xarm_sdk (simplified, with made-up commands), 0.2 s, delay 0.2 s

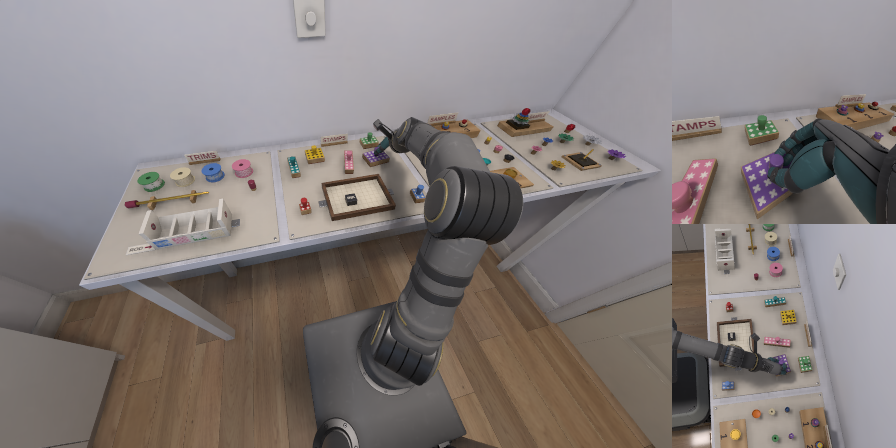R 605 -155 42, 42 41 -81, 69 -72 0, 13, tips 13 28 103, 18 54 105, 3 53 104. Camera 12 140 476, 60 -15 -79, -25 -97 0
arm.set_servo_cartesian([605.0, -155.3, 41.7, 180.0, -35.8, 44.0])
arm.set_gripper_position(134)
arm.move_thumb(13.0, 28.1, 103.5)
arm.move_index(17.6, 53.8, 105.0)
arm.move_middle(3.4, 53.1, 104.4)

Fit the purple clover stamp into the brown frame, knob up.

arm.set_servo_cartesian([593.4, -147.7, 51.9, 180.0, -35.8, 43.5])
arm.set_gripper_position(0)
arm.move_thumb(13.5, 35.1, 101.6)
arm.move_index(17.5, 46.8, 103.0)
arm.move_middle(3.4, 50.6, 104.3)
